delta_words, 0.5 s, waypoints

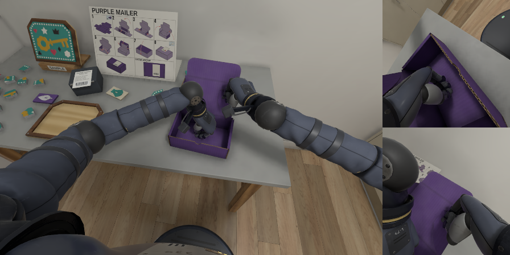R 119 445 458, -27 84 46, -9 -50 86, 0, tips 21 44 80, 17 46 124, 6 44 75, -10 40 66, -22 39 60. L 25 588 394, -33 92 21, -90 -37 23, 0, tips 14 -43 125, 23 -46 122, 6 -46 123, -10 -43 56, -22 -42 51. Base. Camera 602, 0 81 59, 100 0 0

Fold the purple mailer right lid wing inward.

R right 6 up 10 near 34 tipnear 9 tipleft 6t500501501i498511503m500500500r500500500l500500500 L left 3 down 7 tipaway 0t505465480i497508496m498512492r500500500l501501501 B500500500
